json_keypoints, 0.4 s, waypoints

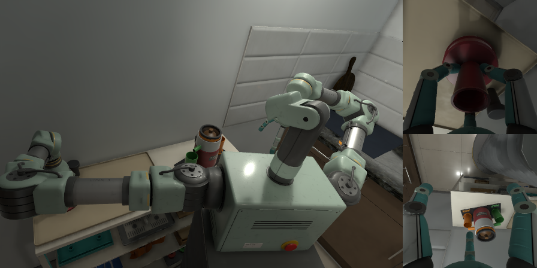R 340 -160 1147, 0 0 -100, 0 100 0, 142, tips 0 -82 147, 71 41 147, -71 41 147. L 264 659 881, 0 0 -100, 10 99 0, 40, tips 0 29 146, 24 -14 146, -24 -13 146. Base. Camera -342 305 1672, 78 -18 -60, -10 -98 17
{"right": {"points": [339.6, -159.9, 1266.9, 339.3, -240.8, 1146.8, 339.8, -78.7, 1147.0], "thumb": [0.0, -81.8, 146.7], "index": [70.7, 40.8, 146.7], "middle": [-70.7, 40.8, 146.7]}, "left": {"points": [264.3, 659.0, 1001.5, 267.3, 689.0, 881.4, 261.3, 629.0, 881.5], "thumb": [0.0, 29.3, 146.4], "index": [24.3, -14.1, 146.3], "middle": [-23.6, -13.0, 146.2]}, "base": [0.0, 0.0, 0.000]}

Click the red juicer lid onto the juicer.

{"right": {"points": [339.6, -160.2, 1267.0, 339.1, -241.2, 1147.0, 339.5, -79.1, 1147.0]}, "left": {"points": [265.9, 654.1, 1017.9, 268.2, 676.5, 898.0, 263.9, 633.3, 897.7], "thumb": [0.0, -5.2, 127.6], "index": [-16.0, 9.3, 115.8], "middle": [16.0, 8.5, 116.8]}, "base": [0.1, -0.2, 0.000]}
